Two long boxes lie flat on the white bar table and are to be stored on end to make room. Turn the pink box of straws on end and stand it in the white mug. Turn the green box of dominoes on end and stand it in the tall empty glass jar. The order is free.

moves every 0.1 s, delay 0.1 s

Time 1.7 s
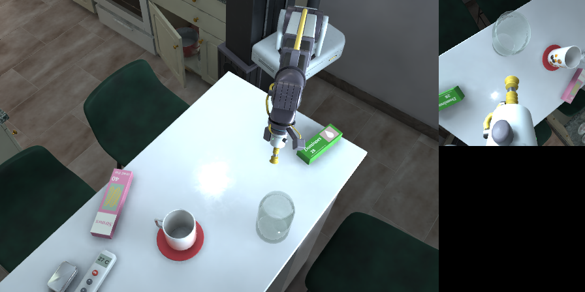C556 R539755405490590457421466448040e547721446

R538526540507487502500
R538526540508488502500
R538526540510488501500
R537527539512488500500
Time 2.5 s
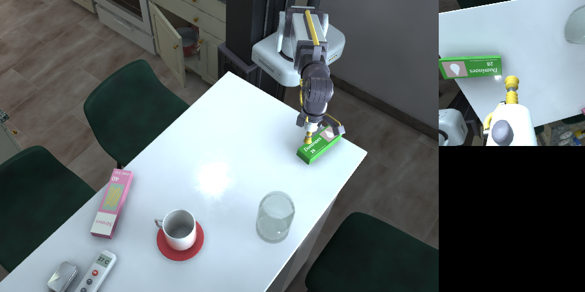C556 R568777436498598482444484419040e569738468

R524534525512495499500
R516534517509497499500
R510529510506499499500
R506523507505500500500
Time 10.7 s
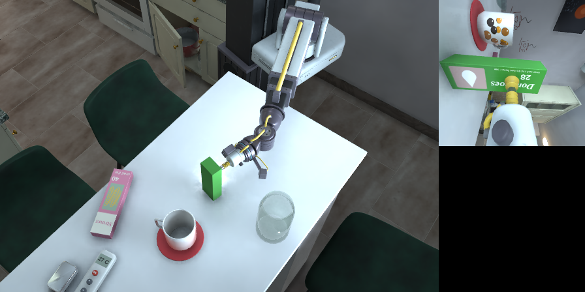C556 R498782412423500436520405475040e542782466

R512492511508501490500
R511490510510501487500
R509486507512500485500
R506484504513499485500
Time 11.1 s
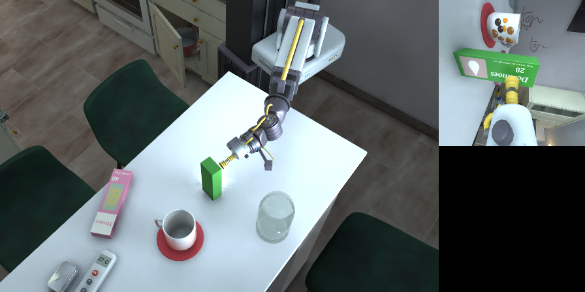C556 R502778415424518438506407465040e546774469

R504483502513499484500
R502484501513500484500
R501483501513500484500
R501484500513500484500
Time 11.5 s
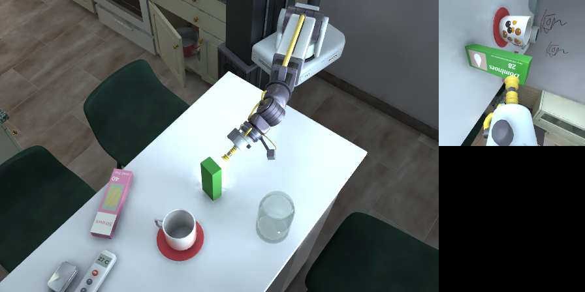C556 R503771417432548444485417447040e543754466

R500485499513500484500
R498487498513500484500
R497488498513500484500
R495489497513500484500
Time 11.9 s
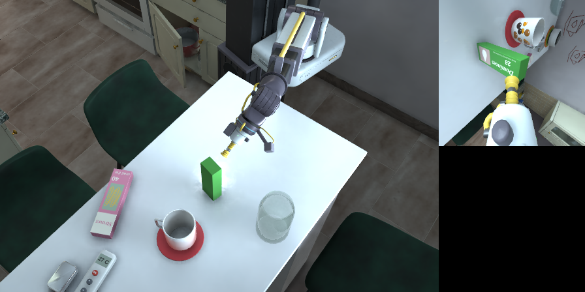C556 R503766416444568453470431434040e539743462

R495491496513500484500
R494492495513500484500
R493494494513500485500
R491495494513500485500
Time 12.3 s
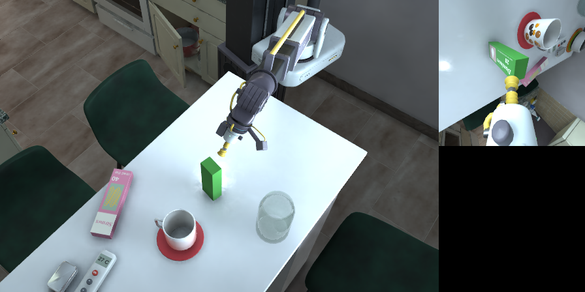C556 R501762414463588469456454423040e527729451

R491497493513500484500
R491498493513500484500
R492499493512500485500
R492501493511500486500
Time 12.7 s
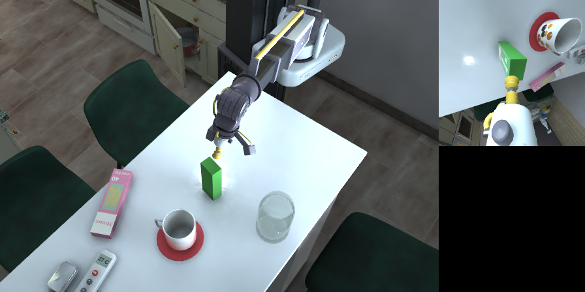C556 R498761412481597484450476417040e518724442

R493504495510500488500
R494508496509500490500
R496510496507500493500
R497509497504501495500
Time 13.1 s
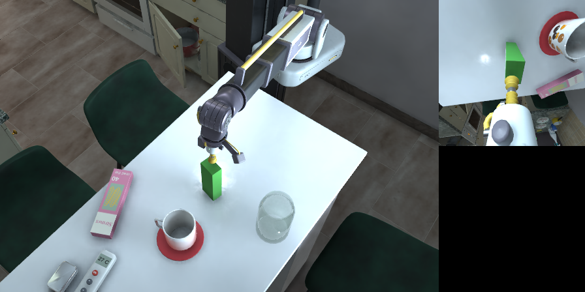C556 R495763410496600497448495415040e508723433

R498506499502500497500
R499503500
hold
hold
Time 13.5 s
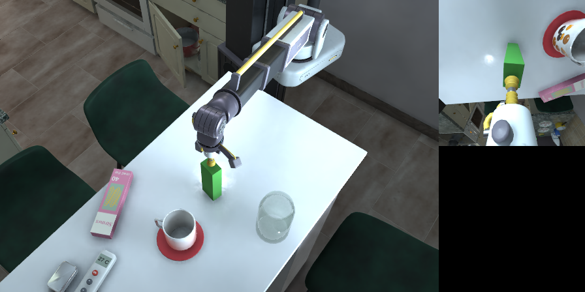C556 R494765409500600500448500415040e505725430

R500500500500501500460
R500502500
R500504499
R499506499
R499506499
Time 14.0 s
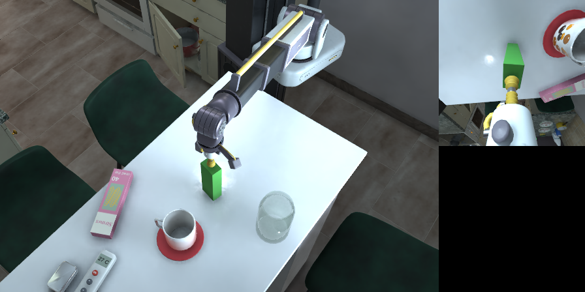C556 R494766409500600500447500415000e505726430

R500506500
R500505500
R500498500
hold
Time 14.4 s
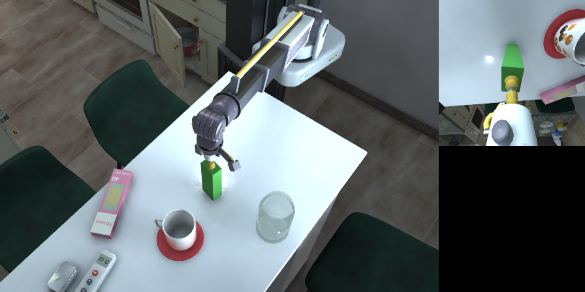C556 R494768409500600500447500415000e505728430

hold
hold
hold
hold
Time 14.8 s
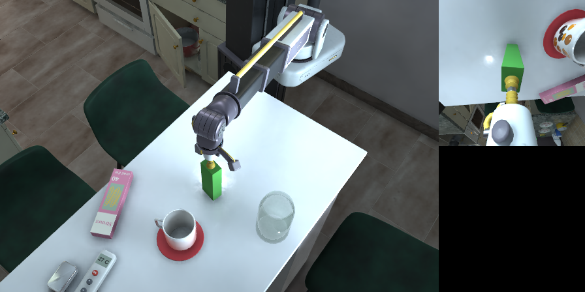C556 R494768409500600500447500415000e505728430

R502488501499500500500
R505475502498500501500
R510460504495500502500
R514452506492500504500
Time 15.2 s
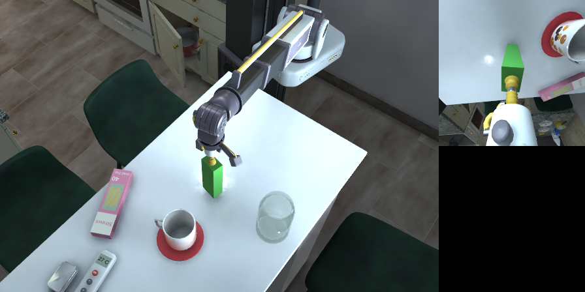C556 R495762409499600498447498415000e506724431

R519447508489499505500
R523445508487499505500
R527446505487500505500
R531449501487500504500
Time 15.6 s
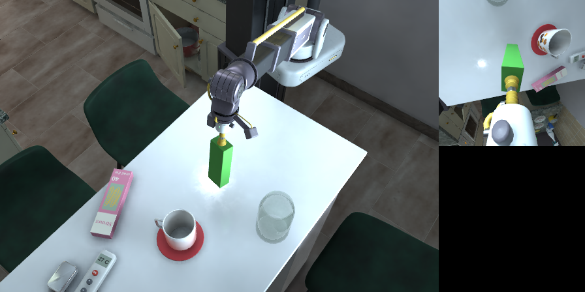C556 R503741412493598482448481416000e514707439

R536457492490500503500
R542464484493500501500
R545477473
R545487467500500498500
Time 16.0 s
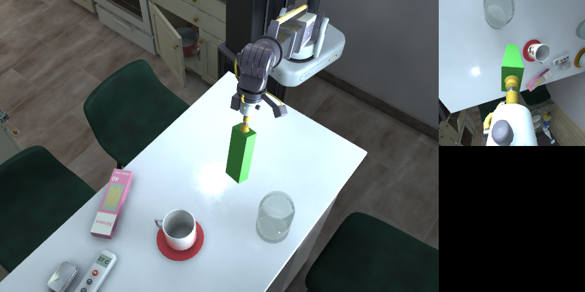C556 R520723407489595470449469420000e532691441

R543495463503499496500
R539497463505499495500
R531501466507500496500
R523503470508500497500
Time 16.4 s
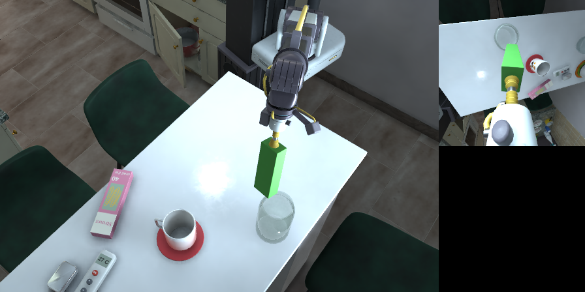C556 R535722394494597475448476418000e542689429

R515504476508500498500
R510503483506500498500
R505501491
hold
